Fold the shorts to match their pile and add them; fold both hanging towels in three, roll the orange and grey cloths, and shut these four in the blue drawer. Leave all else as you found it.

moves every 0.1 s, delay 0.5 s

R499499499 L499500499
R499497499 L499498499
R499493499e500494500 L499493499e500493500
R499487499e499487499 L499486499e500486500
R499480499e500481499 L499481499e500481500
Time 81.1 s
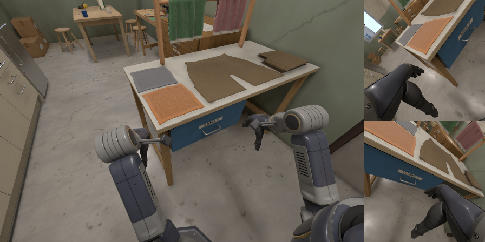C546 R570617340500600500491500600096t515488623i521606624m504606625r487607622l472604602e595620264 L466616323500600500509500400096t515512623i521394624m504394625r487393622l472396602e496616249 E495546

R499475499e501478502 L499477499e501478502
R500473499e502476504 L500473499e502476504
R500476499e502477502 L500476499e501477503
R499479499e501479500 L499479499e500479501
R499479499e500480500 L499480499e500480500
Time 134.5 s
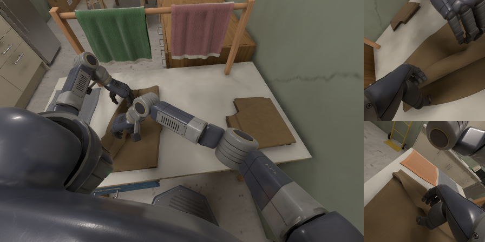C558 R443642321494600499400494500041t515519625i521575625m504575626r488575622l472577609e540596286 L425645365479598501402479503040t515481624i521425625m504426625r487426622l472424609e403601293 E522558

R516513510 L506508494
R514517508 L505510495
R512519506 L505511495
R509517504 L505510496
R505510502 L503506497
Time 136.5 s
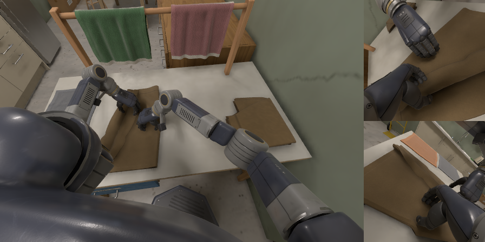C558 R461655334499600500400499503041t515519625i521575625m504575626r488575622l472577609e545598286 L432652358479598501402479503040t515481624i521425625m504426625r487426622l472424609e406607288 E522558

Ri500499500
Rt501501500
hold
hold
R501501498
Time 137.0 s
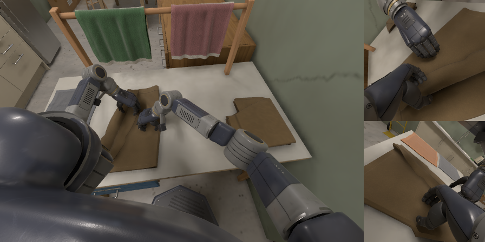C558 R461656334499600500400499503041t515519625i521575625m504575626r488575622l472577609e544598286 L432652358479598501402479503040t515481624i521425625m504426625r487426622l472424609e406607288 E522558

R501502498 L500500499
hold
L500500499
R501503498m500500499 L500501499
hold
L500501499
Rt501502499
Rm500500501
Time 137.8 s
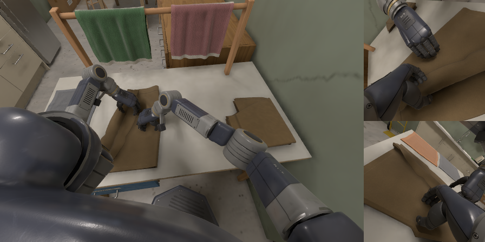C558 R461656334500600500400500503040t515519625i521574625m504574625r488575622l472577609e544598286 L431652358479598501402479503040t515481624i521425625m504426625r487426622l472424609e406607288 E522558

L500500499
hold
Ri500501500
Rt500501501
hold
hold
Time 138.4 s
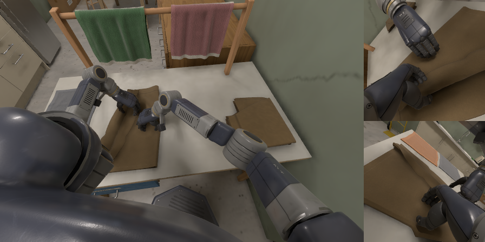C558 R461656334500600500400500503040t515520624i521574625m504574625r488575622l472577609e544598286 L431653358479598501402479503040t515481624i521425625m504426625r487426622l472424609e406607288 E522558

Li500501500
Rm501500501 L499500499
Ri500500501 L497500499
L494500499
L493499499
L493499499
L492499500
R501503498500500500500t501500500i500501500m499500500 L491500500
L491500499
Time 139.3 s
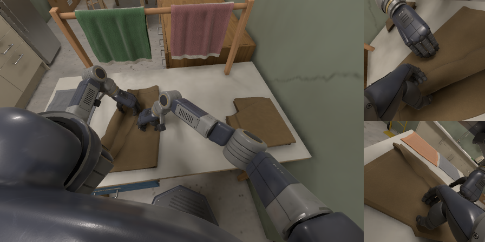C558 R461656335500600500400500503039t515520625i521574626m505574626r488575622l472577609e544598286 L430653358479598501402479503040t515481624i521426625m504426625r487426622l472424609e405607287 E522558

Ri500501499 L491500499
L490501499
Rm500501500 L489502500i500499500
L489501500500500500500
Rt500500499 L489500499
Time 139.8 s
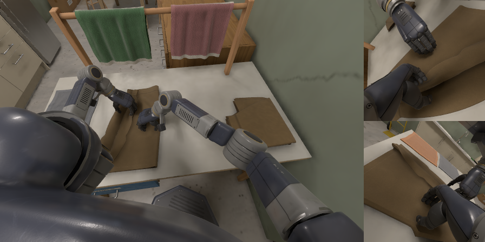C558 R461656335499600500400499503039t515519625i521574626m504574626r488575622l472577609e544598286 L426653358479598501402479503040t515481624i521426625m504426625r487426622l472424609e404606287 E522558

L488500499
L488499500i500501500
L488499500
Rr500498500l500498500 L489499499i500502500
Rt500505500i500499500m500499500r500495500l500495500 L489498499i500501500
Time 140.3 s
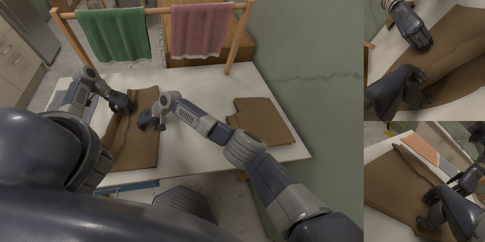C558 R461656335499600500400499503040t515520624i521574625m504574625r488575622l472577609e544598286 L419654358479598501402479503041t515481624i521425625m504426625r487426622l472424609e403605287 E522558

Rt501509500i500496500m500497500 L489498500
R501503498t501511499i500495500 L489499500
Rt501508499m500497500r500498500l500498500 L489500499
Rt500504500m500497500r500497500l500497500 L489501499
Rt500500501m500497500r500496500l500496500 L489501499
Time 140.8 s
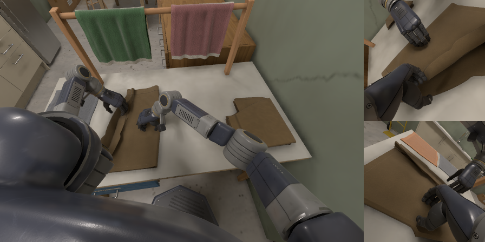C558 R461656334499600500400499503040t515519624i521574625m504574625r488574622l472576609e544598286 L414654358479598501402479503040t515481624i521426625m504426625r487426622l472424609e402603287 E522558

Rt500498501 L490501500
Rm500497500r500497500l500497500 L490501500
Ri500498500 L491501499
L491501499
Rr500499500 L491501499
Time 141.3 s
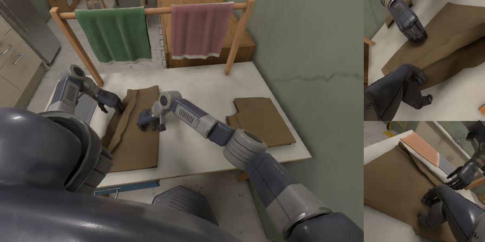C558 R461656334499600500400499503028t516528623i521571625m504571625r488568622l472570609e545598285 L407654358479598501402479503040t515481624i521426625m504426625r487426622l472424609e401602288 E522558

Rr500499500l500499500 L492501499
L492500499
L492499499i500501500
Rt500498500 L494499500
L497499499
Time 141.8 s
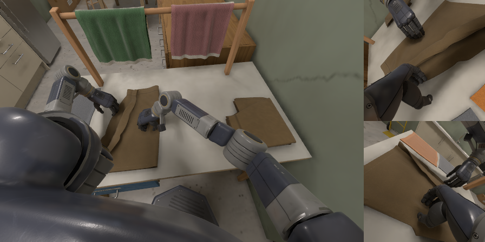C558 R461656334499600500400499503027t516527624i521570625m504569625r488565622l472567609e545598286 L402655359479598501402479503040t515481624i521426625m504426625r487426622l472424609e401600289 E522558

L499499499
hold
hold
L502488497500501500500
L504477494
